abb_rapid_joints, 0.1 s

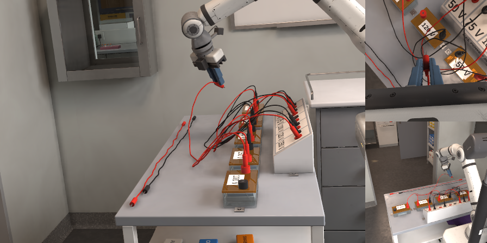R joints -3 35 81 -22 82 -46, 614 -57 215, -26 -38 -89, -83 56 0, 12. Torso joints 518. Camera 351 1624 516, 22 -94 -25, -97 -21 -9
MoveAbsJ [-2.7,35.4,80.7,-21.9,81.7,-46.5], vmax, fine, tool0;
g_MoveTo 11.5;
Set_torso [518.3];

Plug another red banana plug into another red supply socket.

MoveAbsJ [-3.8,29.4,87.9,-15.3,79.6,-38.4], vmax, fine, tool0;
g_MoveTo 0.0;
